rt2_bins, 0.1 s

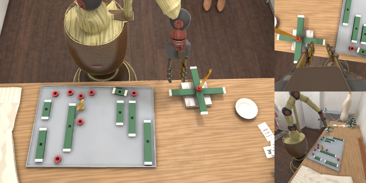R 437 406 136, 40 8 -91, 18 -98 0, 46. Base. Camera 954 174 1080, -43 5 -90, 3 100 4

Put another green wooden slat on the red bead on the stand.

0 136 111 126 127 131 113 166 128 128 128
